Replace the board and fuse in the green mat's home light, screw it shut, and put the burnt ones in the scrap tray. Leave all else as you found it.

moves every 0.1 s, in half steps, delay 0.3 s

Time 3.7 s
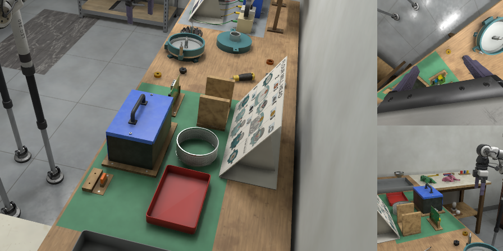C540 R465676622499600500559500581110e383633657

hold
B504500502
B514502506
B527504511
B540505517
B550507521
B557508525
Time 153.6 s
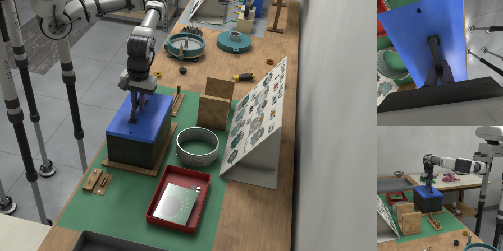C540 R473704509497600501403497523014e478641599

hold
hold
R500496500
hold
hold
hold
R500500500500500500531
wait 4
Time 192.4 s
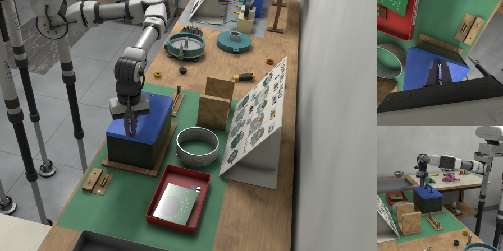C540 R469708481500600501403500477008e484641570

R500500500500620500500
R502500499500620500500
R502500499500620500500
R502500499500620500500
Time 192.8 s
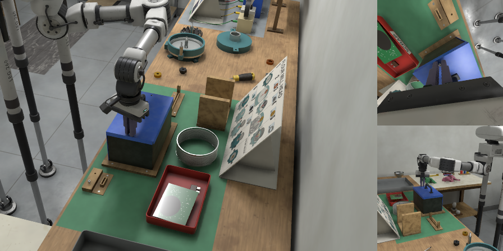C540 R469708481500600500421500561008e484644571

R502500499500622500500
R502500499500622500500
R502500499500620500500
R502500499499620498500
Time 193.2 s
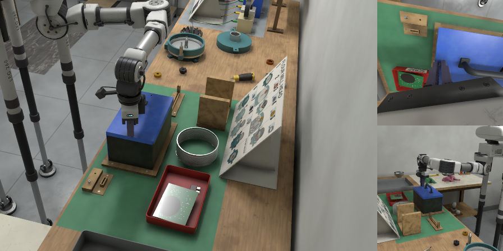C540 R469708481500600500498500600008e484647571

R502500499499620498500
R502500499500620500500e501518498
R502500499500594500500
R502500499499546498500
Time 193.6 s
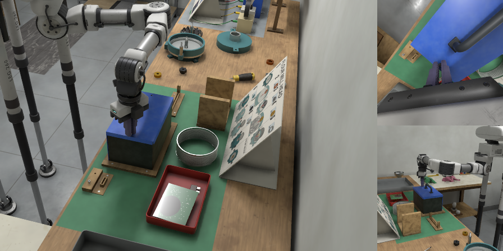C540 R469708481500600500577500564008e485649571

hold
hold
R502500499500498500510
R502500499500498500509
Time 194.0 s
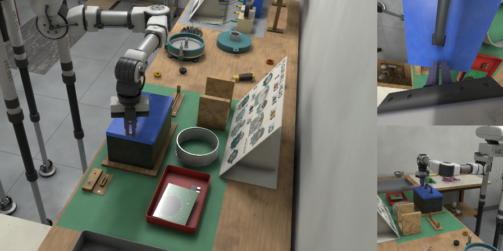C540 R469708481500600500599500515008e485652570

hold
R500500500
R498500501500492500500
R498500501500450500500
R500500500500406500500
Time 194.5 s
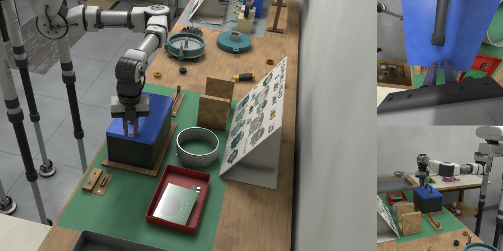C540 R470708481500600500599500515018e485652570

R500500500500384500500
R500498500500380500500
R500498500500380500500
R500500500500380500500
